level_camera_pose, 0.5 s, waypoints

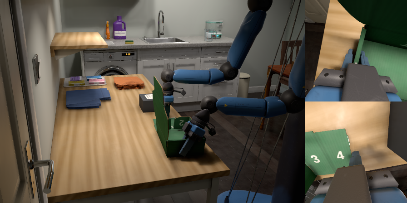R 85 611 1451, 0 100 0, -19 0 98, 0. L 129 598 1040, -50 83 -26, -25 15 96, 24. Base. Camera 626, 0 34 94, 100 -1 0
R521653613500600500481500598000 L532649510450583474475515596024 B500500500

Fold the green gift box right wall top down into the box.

R521654611500600500475500597000 L532652509449581472473517595023
